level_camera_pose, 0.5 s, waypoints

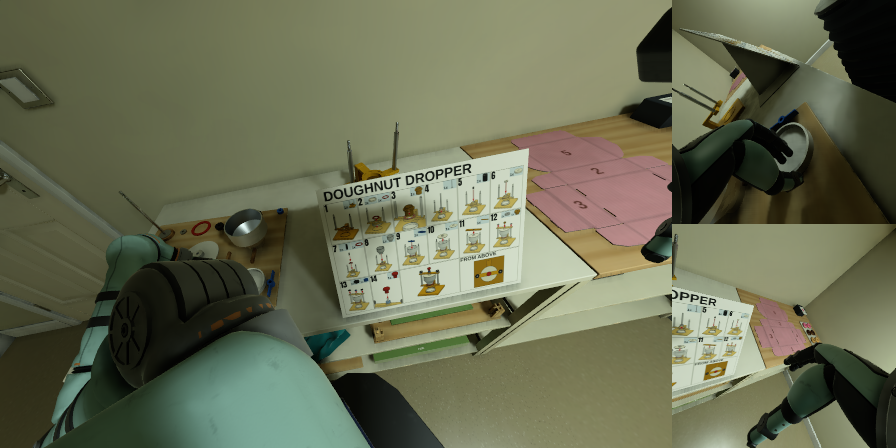R 253 159 126, 0 100 0, 79 0 62, 81, tips 13 -10 103, 18 89 104, 3 90 105. L -343 491 276, 0 100 0, -96 0 -28, 22, tips 13 -22 105, 18 -56 105, 4 -56 105. Base. Head 52 41. Camera 531, -10 73 68, 99 13 0
R563540282500600500579500562081t500500500i500500500m500500500 L414623319500600500404500472022t500500500i500500500m500500500 B500500500 E500500

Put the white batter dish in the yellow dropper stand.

L414627319500600500404500472022
